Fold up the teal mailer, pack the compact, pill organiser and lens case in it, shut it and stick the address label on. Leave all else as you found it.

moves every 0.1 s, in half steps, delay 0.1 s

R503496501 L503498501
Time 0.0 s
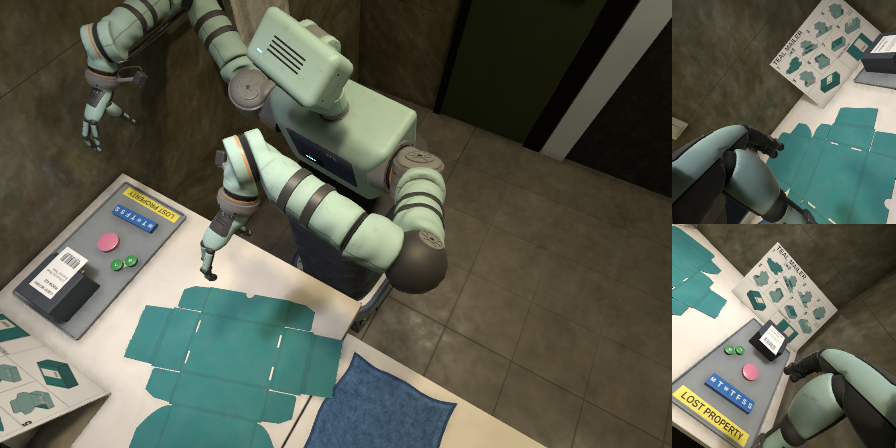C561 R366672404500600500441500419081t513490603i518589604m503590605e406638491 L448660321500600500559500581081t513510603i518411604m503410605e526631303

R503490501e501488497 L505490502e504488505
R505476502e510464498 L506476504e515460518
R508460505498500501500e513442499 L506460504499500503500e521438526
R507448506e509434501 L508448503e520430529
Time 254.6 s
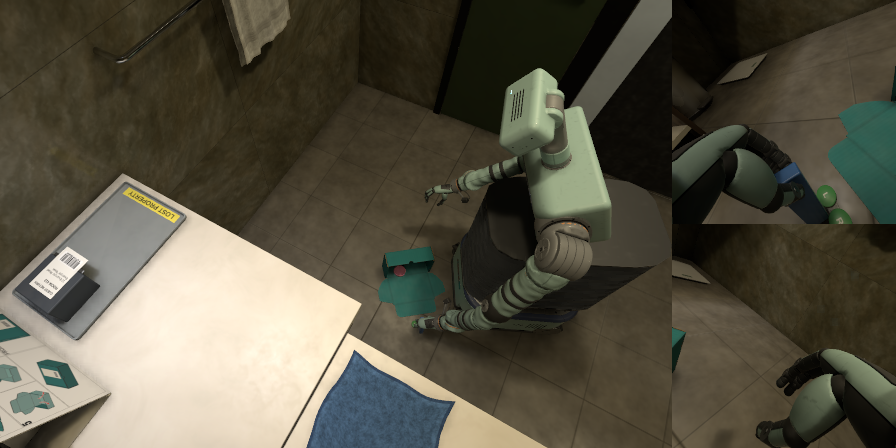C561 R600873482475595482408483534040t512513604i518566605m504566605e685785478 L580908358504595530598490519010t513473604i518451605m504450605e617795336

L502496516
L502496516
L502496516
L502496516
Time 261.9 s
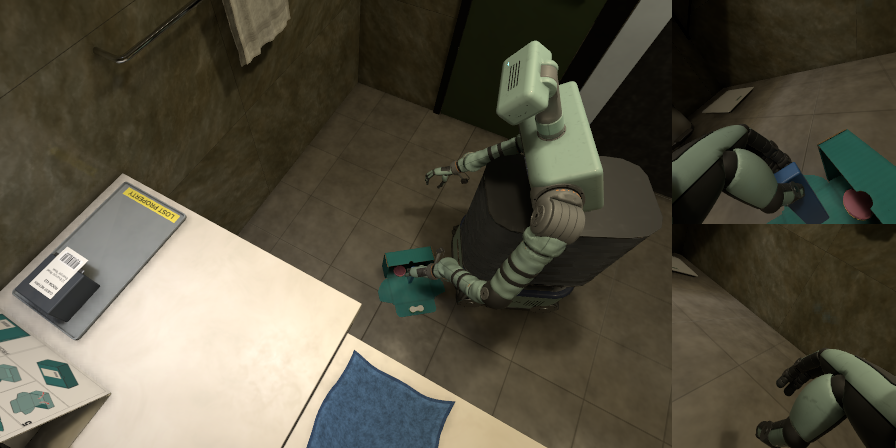C561 R603873506475595482408483534040t512513604i518566605m504566605e688785502 L571884406496592540598496519010t513473604i518451605m503450605e616790346

L490480540
L494490530
L496494523
L498492522
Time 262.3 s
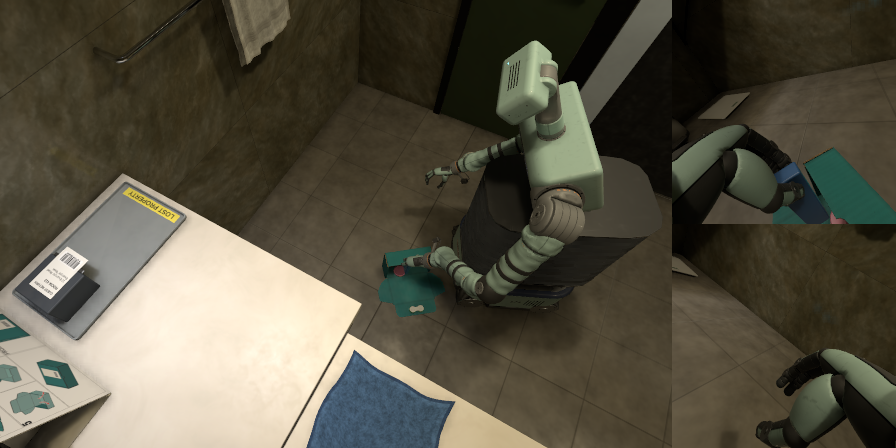C561 R603873506475595482408483534040t512513604i518566605m504566605e688785502 L568881415496592540598497518010t513473604i518451605m503450605e613791350

L498492522
L497494525
L497494525
L498494524
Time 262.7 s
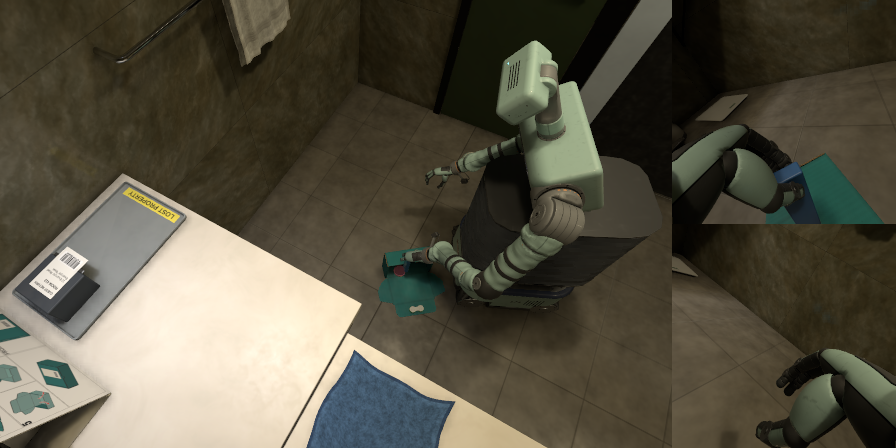C561 R603873506475595482408483534040t512513604i518566605m504566605e688785502 L567880420495592540598497518010t513473604i518451605m503450605e612791354

L498494529
L495494532
L496494534t501479492m501506498
L496496536
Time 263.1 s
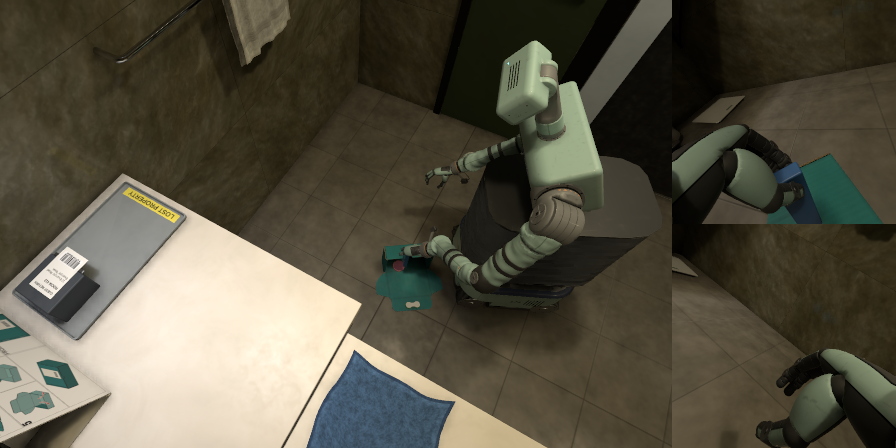C561 R603873506475595482408483534040t512513604i518566605m504566605e688785502 L566879426495592540598497518010t513473604i518451605m503450605e611792359

L495496538
L495494536
L496496534
L497500531
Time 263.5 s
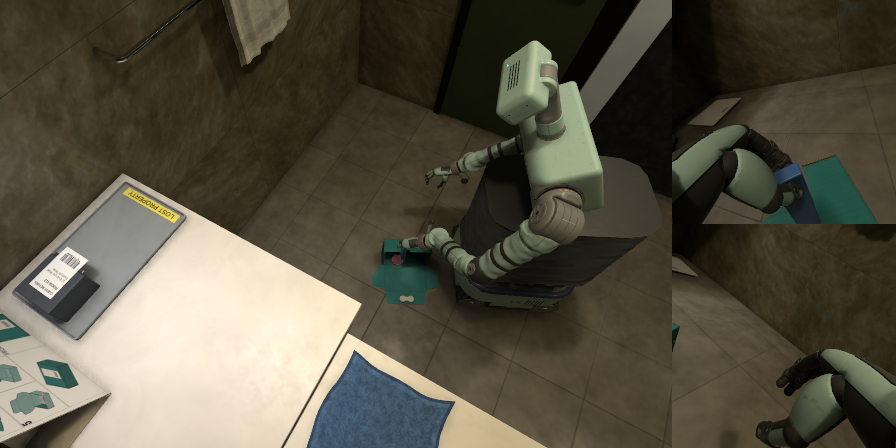C561 R603873506475595482408483534040t512513604i518566605m504566605e688785502 L565879435496592540598497518010t512473604i518451605m504450605e610792367

L497500531
L498500533
L498500533
L496500529t504479492i499514494m500508497
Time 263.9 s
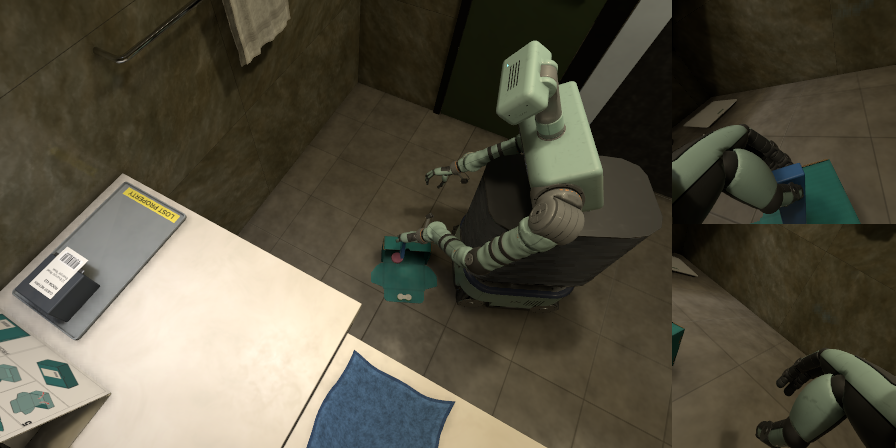C561 R603873506475595482408483534040t512513604i518566605m504566605e688785502 L564880442496592540598497518010t511473604i518451605m504449605e610792375

L498498518
hold
hold
hold
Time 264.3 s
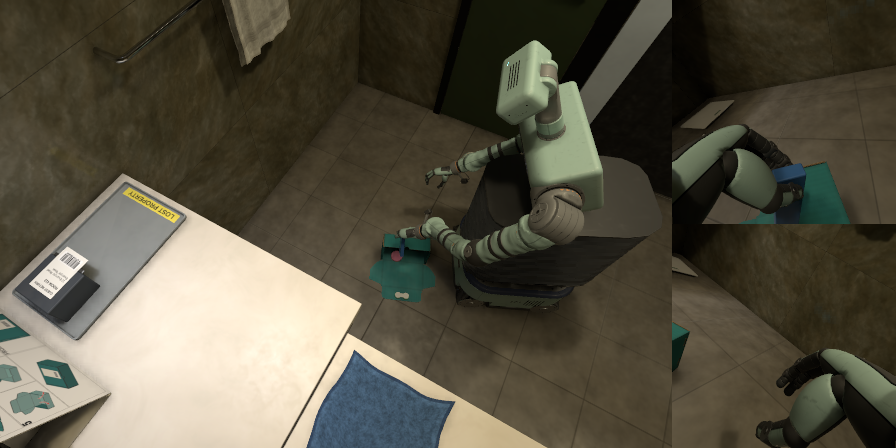C561 R603873506475595482408483534040t512513604i518566605m504566605e688785502 L564880446495592540598497518010t511473604i517451605m504450605e610791381

hold
R495502493507486497500t501495501i500505500m500505500 L500486483e489500472
R491506488514470497500t501489501i500511500m500511500 L502472465e486500441
R491508486516466496500t500484500i500516500m500516500 L506464453e492500422
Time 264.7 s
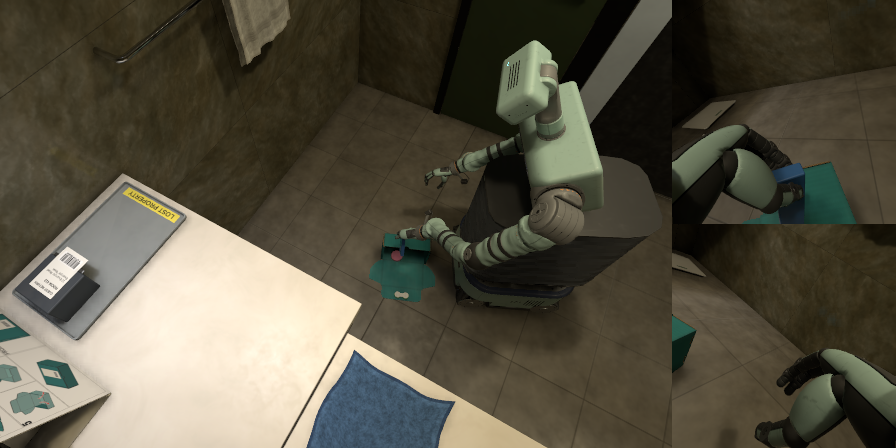C561 R603874505478596483405483527046t513510605i518568605m504568605e688785503 L564879444495592540598497519010t511473604i517451605m504450605e609792378

R491508486515466494500t500483499i500515500m500517500 L510458443e495496414
R491508486515466494500t500486498i500510499m500514499 L513452433e496490405
R488508485515466494500i500507498 L515448426
R490510485515466494500 L515448422
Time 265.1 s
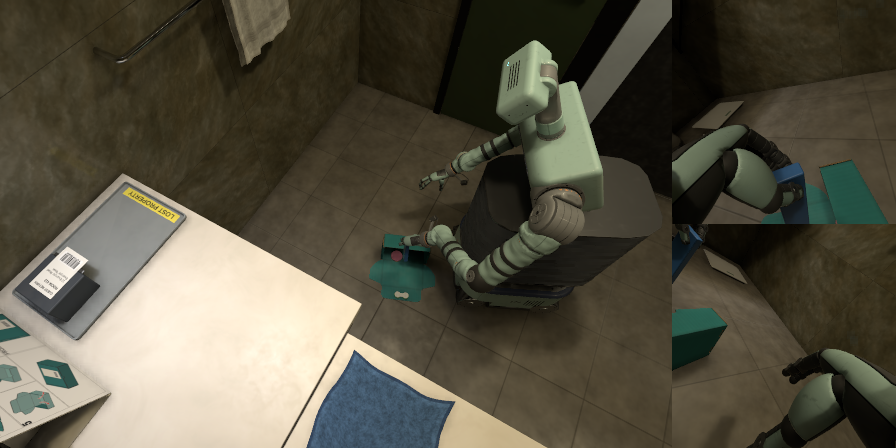C561 R601877503485598490401485499081t513491604i518586605m504588605e683786511 L566869430495592540598497518010t512473604i517451605m504450606e607790358

R490508485516468496500m500501500 L515448422
R491508486516466496500 L513450427494504502500
R491508486515466494500 L512452431488510502500t505479492m500508496
R490508485515468494500 L512456436484514502500
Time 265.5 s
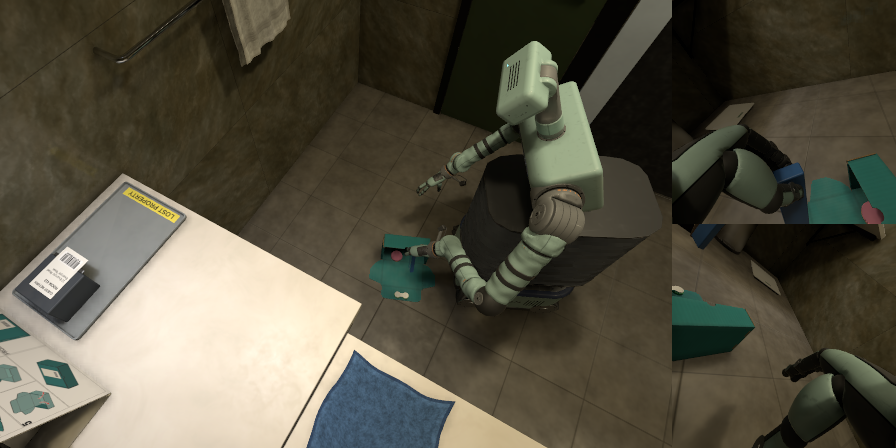C561 R598879500490599499405490472081t513489603i518585605m504590605e676786517 L569858414496593537599498516010t512473604i517451605m504450606e608784338

R490508485515468494500 L511458440477518502500
R491508486515466494500 L512458442473520502500
R491508486515466494500 L510458443471520502500
R492508486515466494500 L511460444471522502500
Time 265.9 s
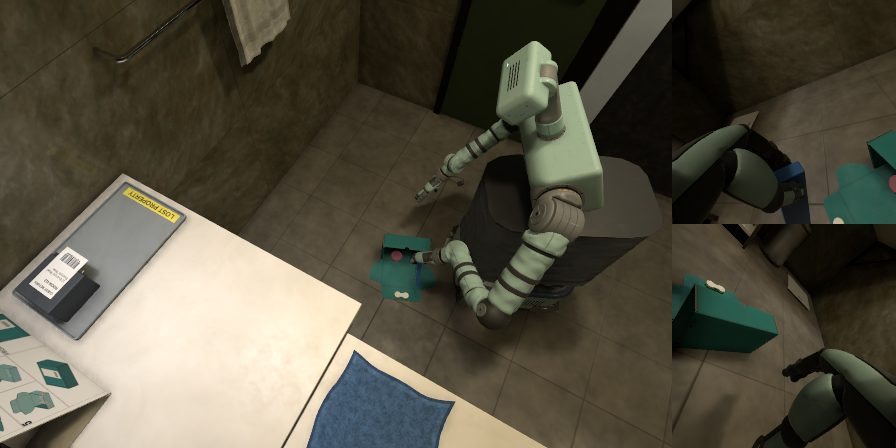C561 R596882497493599509415499448081t513489603i518586605m504590605e669787521 L572850399498598520600501503010t514473604i517451605m504451605e605775326

R492508484515466494500 L511460444471522502500
R490510485515466494500 L513460444471522502500
R490510485515468494500 L513462444471522502500
R491508486516468496500 L512462446473520502500
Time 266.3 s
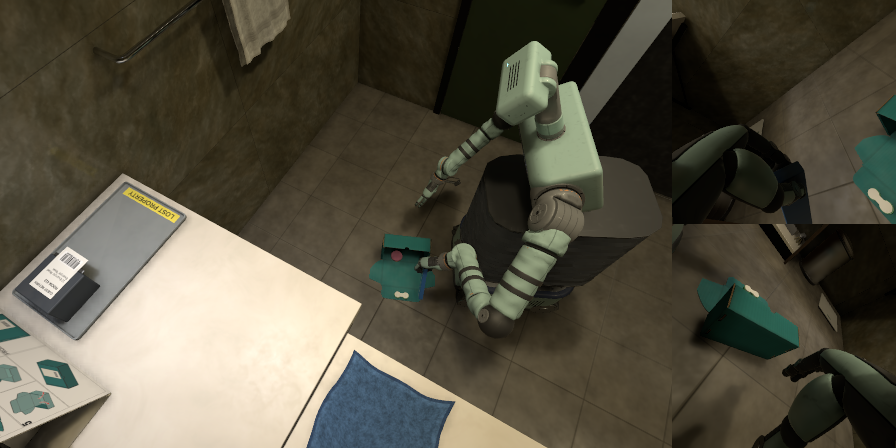C561 R594885494494598519432510428081t513489603i518586605m504590605e659787525 L575841386498600498599502485010t514473604i517451605m504451605e602764318

R493506488514468497500 L511462449475520503500
R495502491507480497500 L507476467484512502500t501479492i500515494m500506498
hold
R502498499
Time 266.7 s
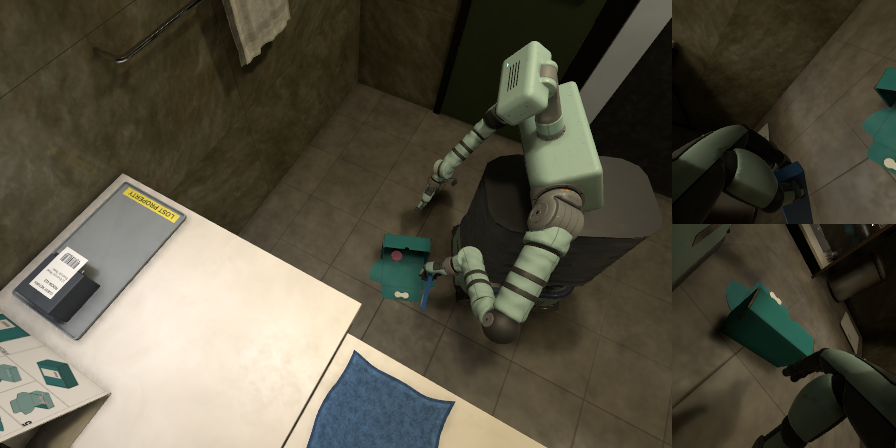C561 R593887492491596526446518418081t513489603i518586605m504590605e652788526 L576835377495599484596500474010t513473604i517451605m503451605e601755312

hold
hold
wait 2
L502496499498500501500
hold
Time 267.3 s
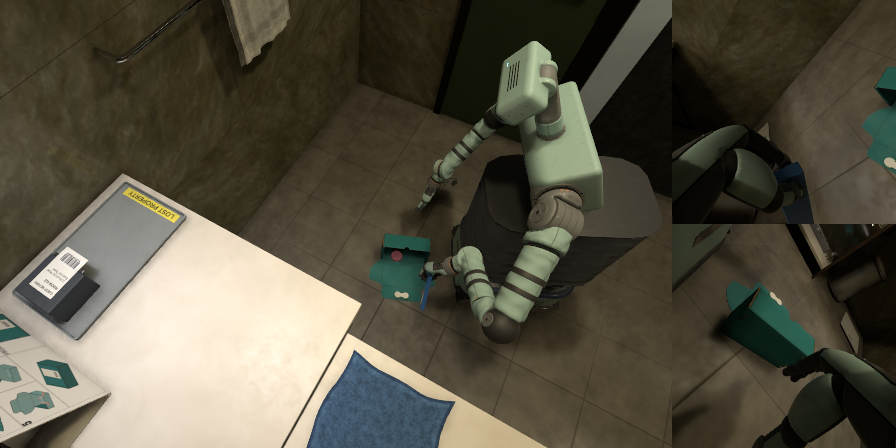C561 R593887492492596526446517418081t513489603i518586605m504590605e652788526 L576835377495599484597500474010t513473604i517451605m503450606e601756312

hold
B500500503
B501499513
B503498528
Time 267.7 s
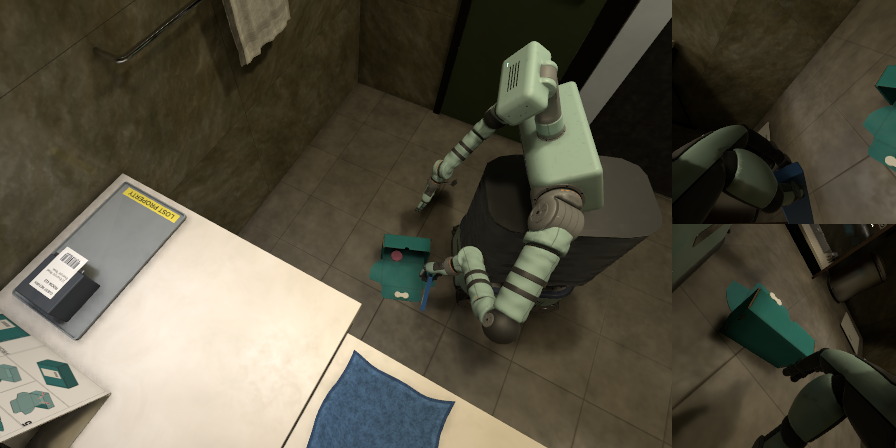C561 R592887491491596526447517417081t513489603i518586605m504590605e651788526 L577835376495598483597500475010t513473604i517451605m503450606e601756312

B504497543
B505496555
Lm500507496 B505495563
B506495568
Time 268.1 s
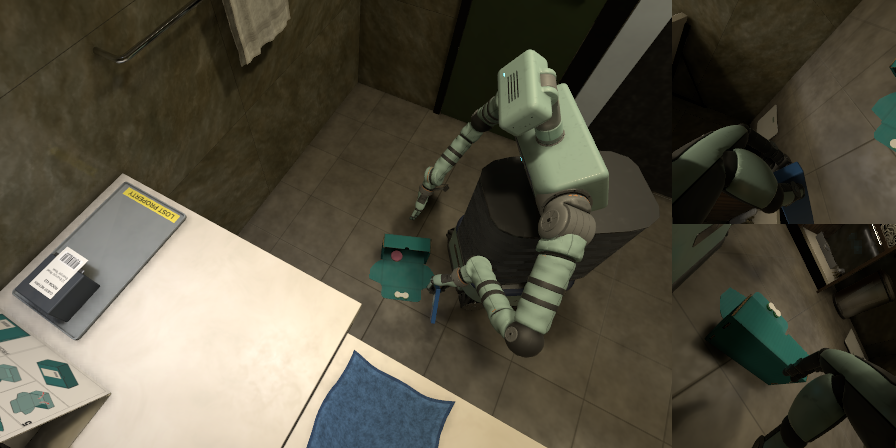C561 R582887479488596524459517410081t513489603i518587605m504590605e638788522 L583835363498598483599500489010t513473604i517451605m503450606e614756304

B506495568
B506496565
B505496558
B504497547
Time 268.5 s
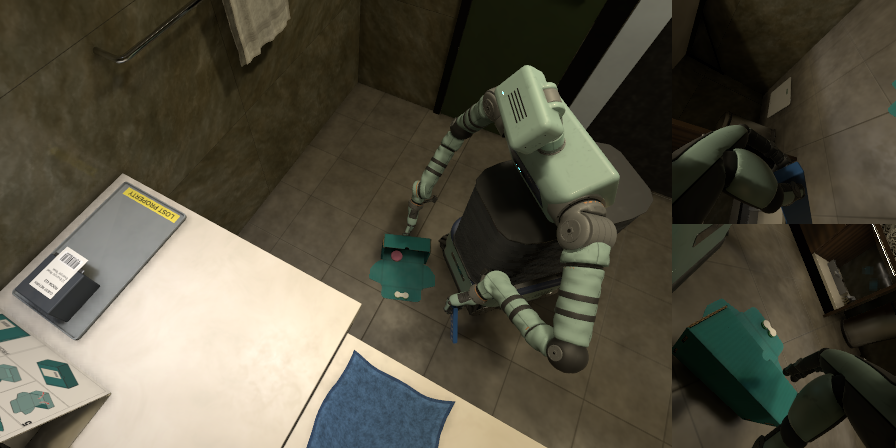C561 R571887460483596521478517404081t513489603i518587605m504590605e616788513 L596835346502598483600500509010t513473604i517451605m503451605e638756295

B503498533
B502499518
hold
hold
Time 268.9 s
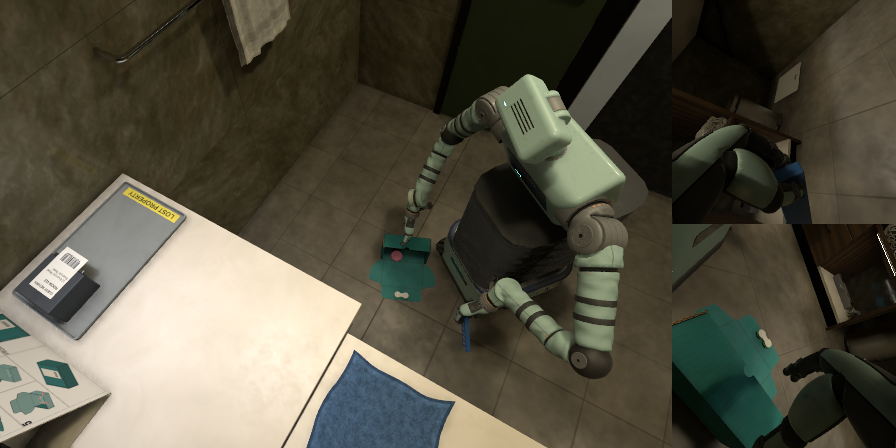C561 R567887451481596520487517402081t513489603i518587605m504590605e606788506 L602835339503598483598500518010t513473604i517451605m503451605e652756292

hold
hold
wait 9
Lt501479492
hold
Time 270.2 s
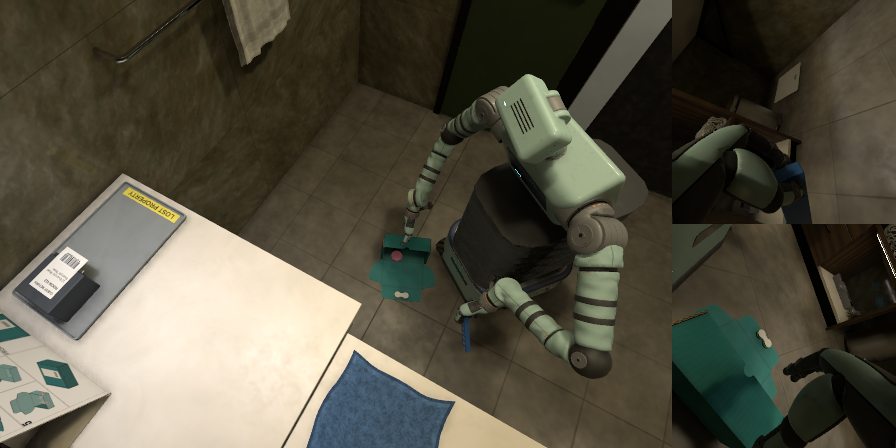C561 R567887451481596520487517402081t513489603i518588605m504590605e606788506 L602835340503598483598500518010t513473604i517451605m503451605e651756292

hold
hold
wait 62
R501520497
R500542496
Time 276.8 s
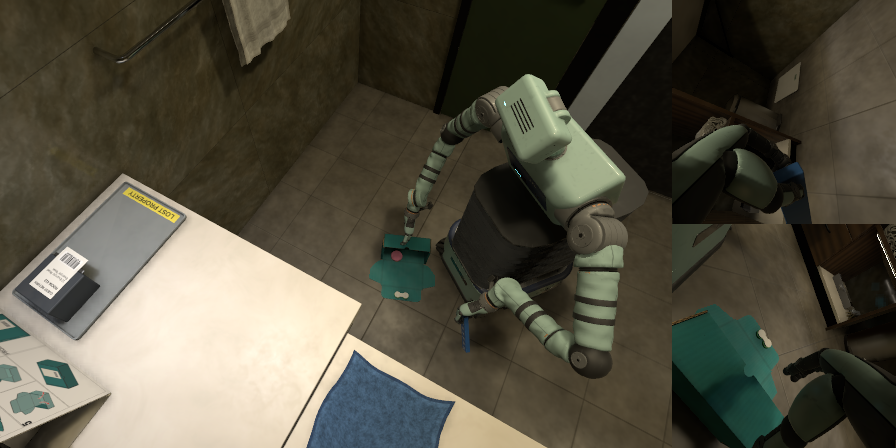C561 R567887451481596520487517402081t513489603i518588605m504590605e606788506 L602835340503598483598500518010t512473604i517451605m503450605e651756292

R500546494
R500544496
R501538497
R500534500
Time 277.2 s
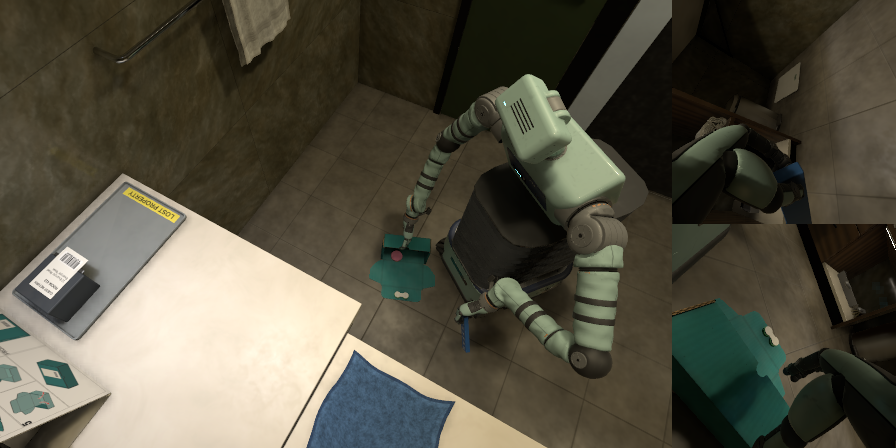C561 R567897450481596520487517402081t513489603i518588605m504590605e600790498 L602835340503598483598500518010t512473604i517451605m503450605e651756292

R502530499499500498500
R503528501
R507526502
R504520505502500499500
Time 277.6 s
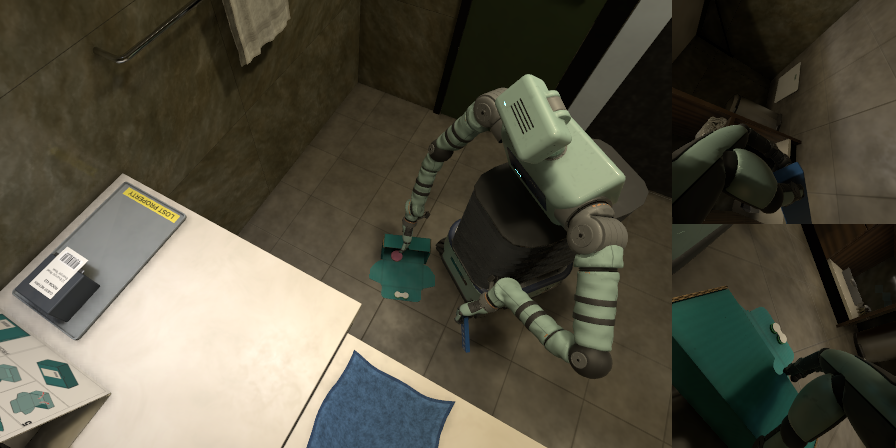C561 R567905450482596519487517402081t513489603i518588605m504590605e592791487 L602835340503598483598500518010t512473604i517451605m503450605e651756292

R507520508
R501514502
R492500497
R495494498
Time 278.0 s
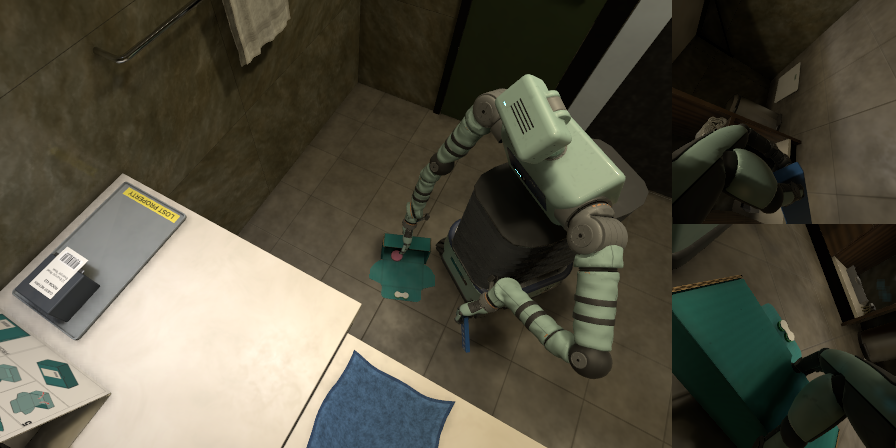C561 R568911451482596519487517402081t513489603i518588605m504590605e593793472 L602835340503598483598500518010t512473604i517451605m503450605e651756292

hold
Rt500508501i500499500m500497500
Rt500510501m500494500
hold
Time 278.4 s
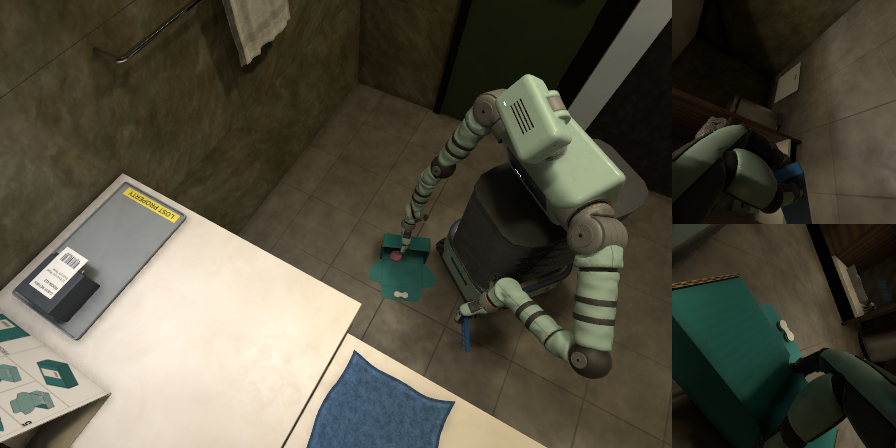C561 R567910450482596520487518402081t513491603i518588605m504589605e593793471 L602835340503598483598500518010t512473604i517451605m503450605e651756292

Rt500507500m500494500
Rt500501500m500494500
Rm500494500
Rm500494500
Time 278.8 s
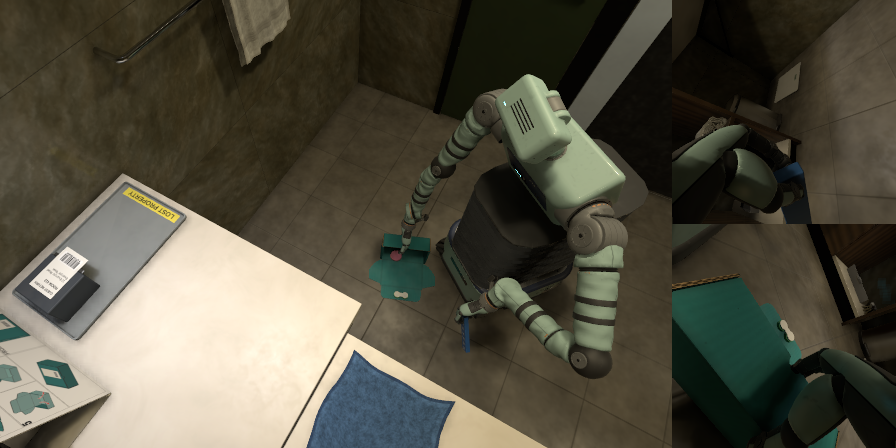C561 R567910450482596520487518402071t513499604i518585606m504581605e593793471 L602835340503598483598500518010t512473604i517451605m503450605e651756292

Rm500495500
Rm500495500
Rm500495500
Rm500495500
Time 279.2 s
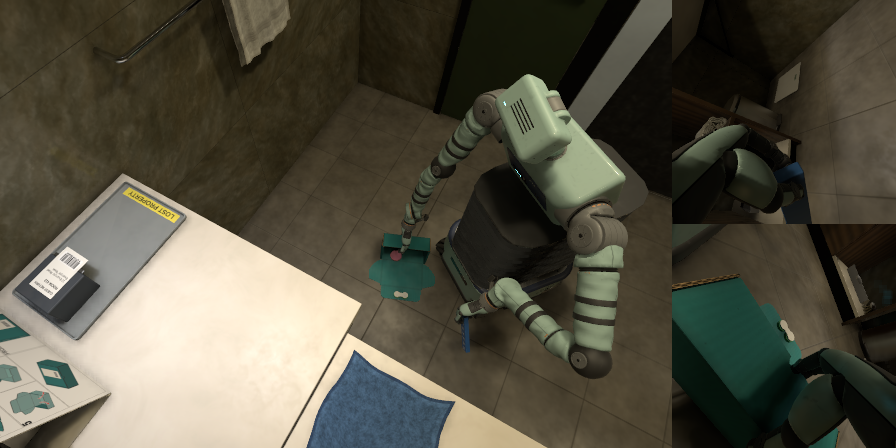C561 R567910450482596520487518402069t513498604i518585606m504575605e593793471 L602835340503598483598500518010t512473604i517451605m503450605e651756292

Rm500495500
Rm500495500
Rm500495500
Rm500495500
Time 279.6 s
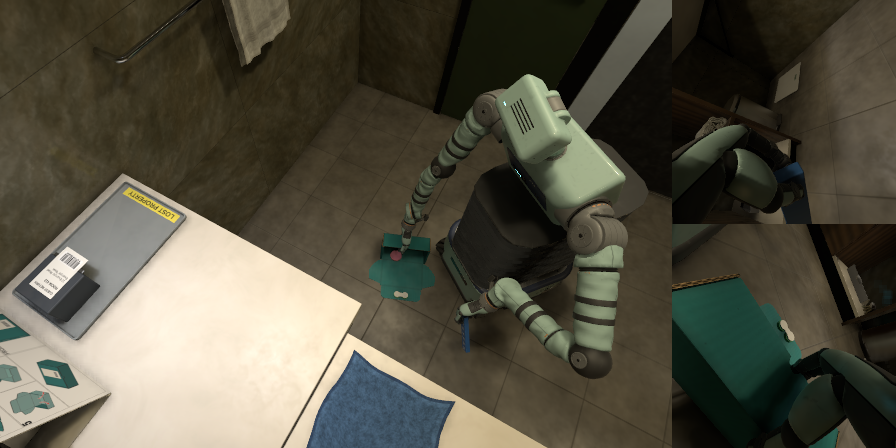C561 R567910450482596520487518402066t513498604i518585606m504569605e593793471 L602835340503598483598500518010t512473604i517451605m503450605e651756292

Rm500495500
Rm500495500
Rm500495500
Rm500496500
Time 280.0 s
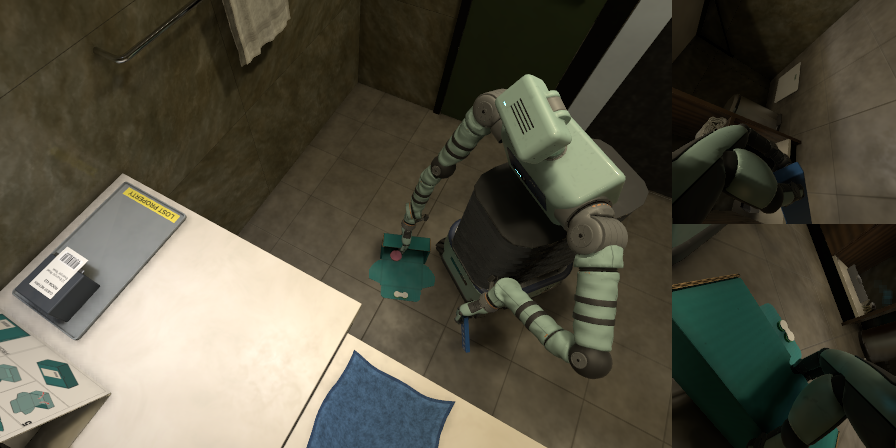C561 R567910450482596520487518402063t513498604i518585606m504562605e593793471 L602835340503598483598500518010t512473604i517451605m503450605e651756292

Rm500496500
Rm500496500
Rm500495500
Rt500509501i500498501m499500500
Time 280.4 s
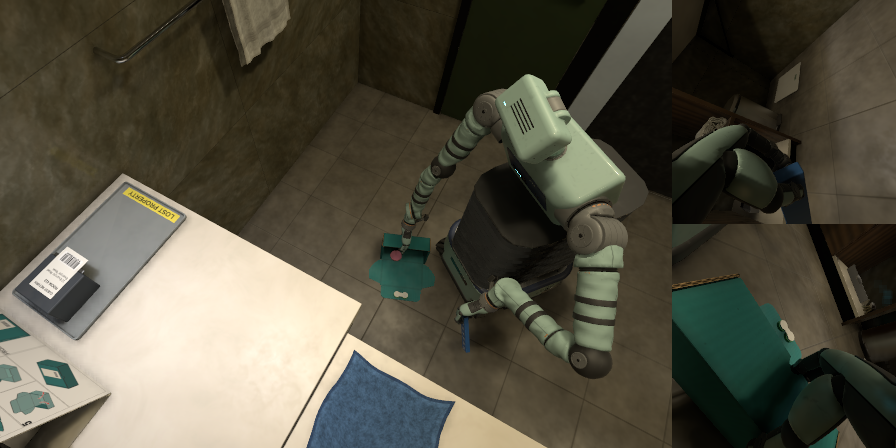C561 R567910450482596520487518402061t513498604i518585606m504558605e593793471 L602835340503598483598500518010t512473604i517451605m503450605e651756292

Rt500517501i499494502m500499499
Rt501523500i499490502m500497498
Rt501519500m500494498
R502494499498500501500m500491497
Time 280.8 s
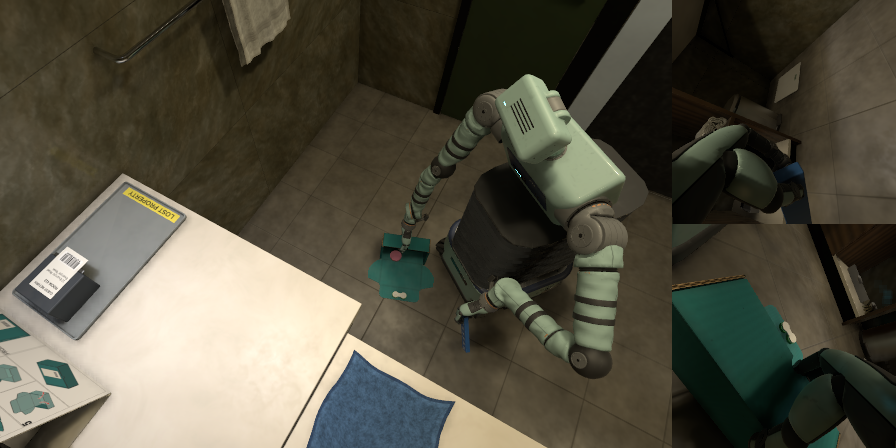C561 R567910451482596520487518403053t513503605i518579607m503559605e593793471 L602835340503598483598500518010t512473604i517451605m503450605e651756292

Rt500517499i500499500
Rm501494499
hold
hold
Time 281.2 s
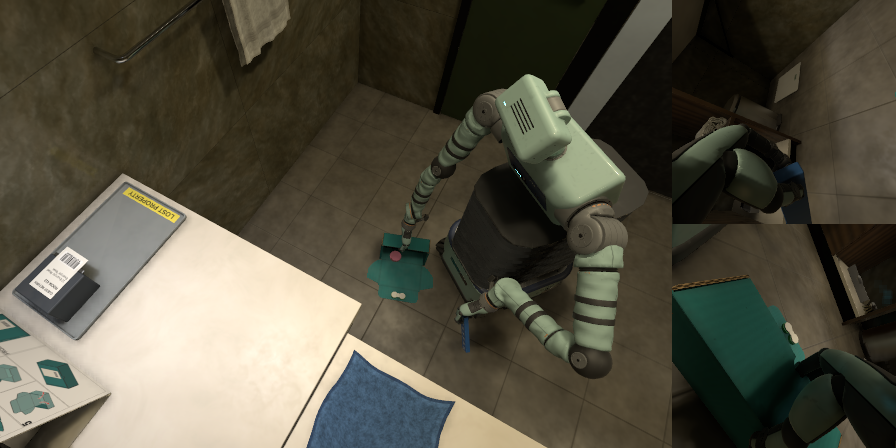C561 R567911450482596520487518403049t513504605i518576608m503556604e593793471 L602835340503598483598500518010t512473604i517451605m503450605e651756292

hold
hold
R503490503494500500500 Lt501480492
R501482502490500502500
R500476500488500502500
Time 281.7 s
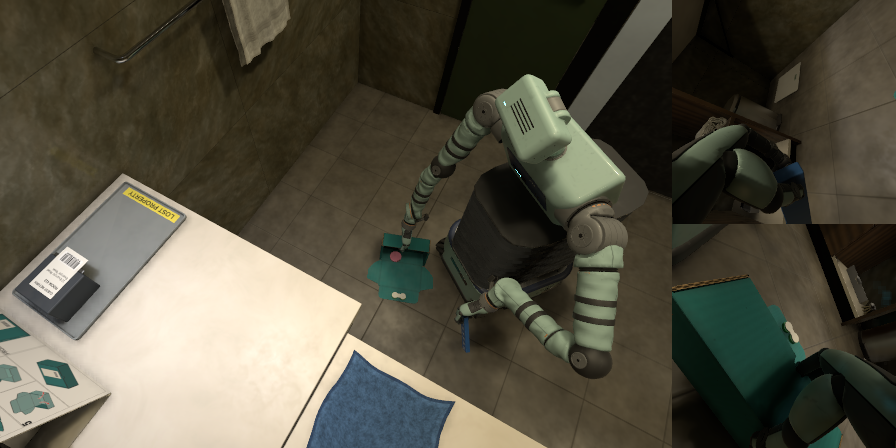C561 R567910451482597519487517402049t513504605i518576608m504556604e593793472 L602835340503598483598500518010t512473604i517451605m503450605e651756292

R498472501486500503500
R498466501484500502500
R498460501479500501500m500496500
R496458501475500503500
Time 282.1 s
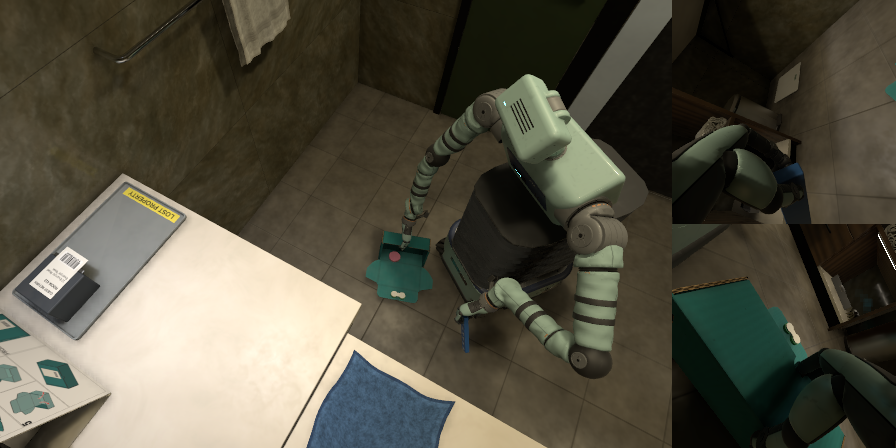C561 R566905450480598510486507401049t513504605i518576608m504555604e589790484 L602835340503598483598500518010t512473604i517451605m503450605e651756292

R497460503475500503500e482484531
R496458501478500504500e482484526
R494458500478500504500e486484525
R494458500477500502500
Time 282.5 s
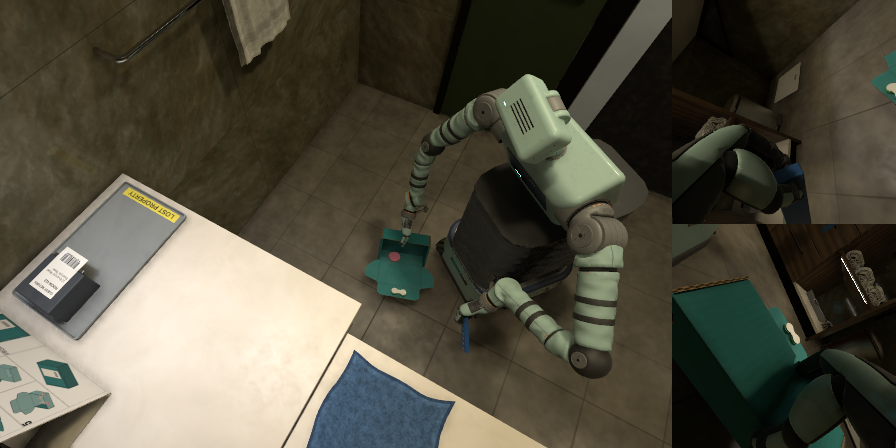C561 R565897450478597493486490401049t513504605i518576608m504556605e585786493 L602835340503598483598500518010t511473604i517452605m503450605e651756292

R494458500477500502500
R491456499478498504500
R491456499478498504500
R491456499475500503500
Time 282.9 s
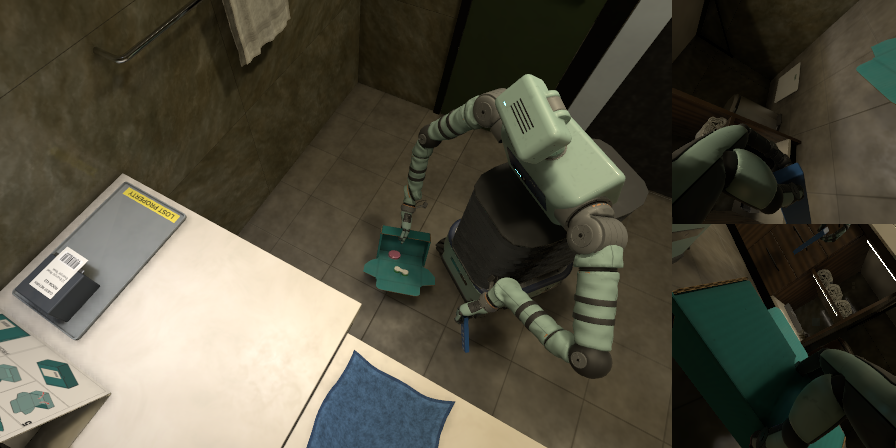C561 R563888449476594477487474404049t513505605i518576608m504556605e583782499 L602835340503598483598500518010t511473604i517452605m503450605e651756292

R491454499475500503500
R491454499477500502500i500501500m500496499
R489456500478500504500
R490458497480500503500
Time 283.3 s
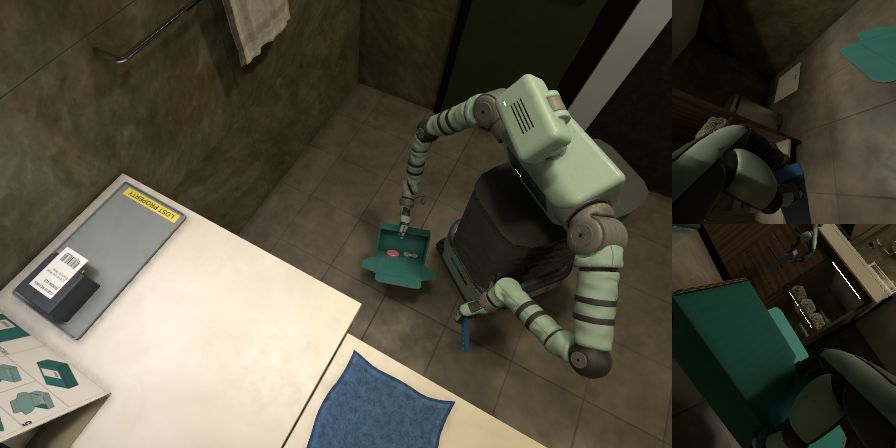C561 R561878449474588461488457410049t513505605i518576608m504556605e581779504 L602835340503598483598500518010t511473604i517452605m503450605e651756292

R490456497479500501500
R490456497478500504500
R491458499480500503500
R491458499480500503500
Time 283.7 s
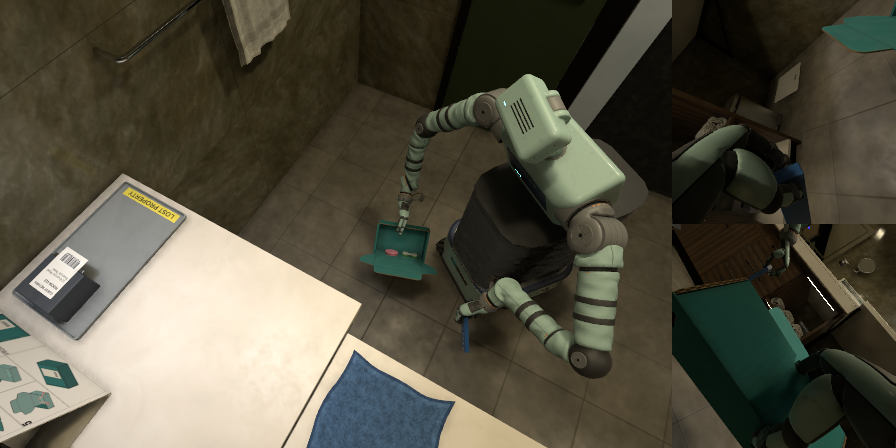C561 R558869448472581448489444418049t513505605i518578607m504557605e580777507 L602835340503598483598500518010t511473604i517452605m503450605e651756292

R491460499480500503500
R496474500
R499488498496500500500
Lt503479492
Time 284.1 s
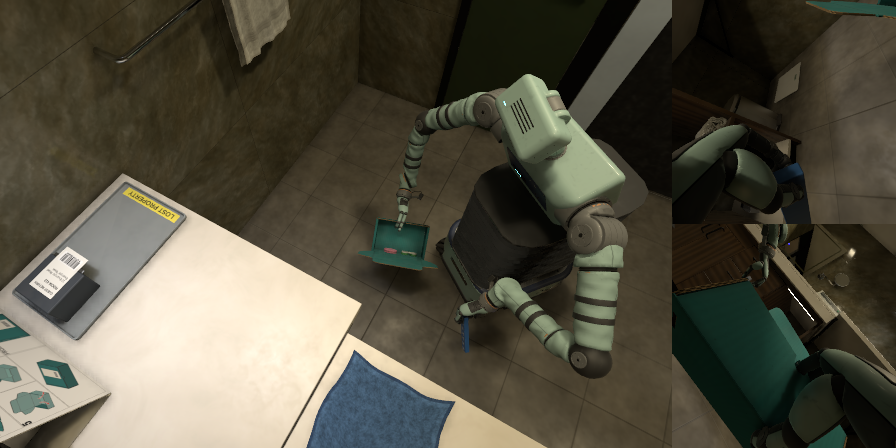C561 R557862447471574439490434425049t513505605i518578607m504557605e579775509 L602835340503598483598500518010t511473604i517452605m503450605e651756292

R500498500498500501500
hold
R502496499
hold
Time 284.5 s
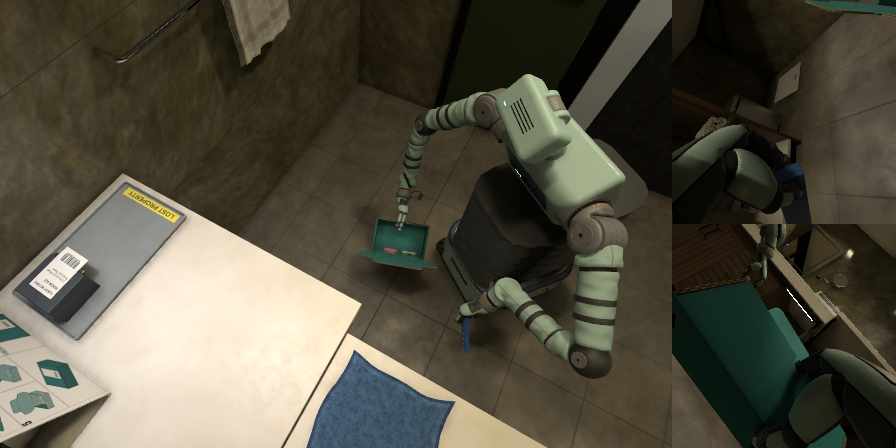C561 R556862447471573438490434426049t513505605i518578607m504557605e580775508 L602835340503598483598500518010t512473604i517451605m503451605e651756292

R500492500498502501500 L500494500501502502500
R497476497498510501500e494488513 L496484495504510509500
R492458495498518501500 L492472490506520517500
R492450495496522501500 L492466490507524519500
